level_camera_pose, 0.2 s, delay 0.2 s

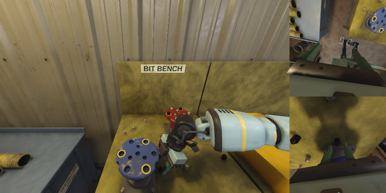R 72 432 250, -33 94 -8, 25 1 -97, 33. L -296 88 86, 0 100 0, 100 0 0, 110. Base. Head 0 24. Camera 472, 0 41 91, 100 0 0
R518608313467594492525501403033 L426522271500600500600500500110 B500500500 E500500

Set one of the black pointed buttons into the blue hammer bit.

R517611313
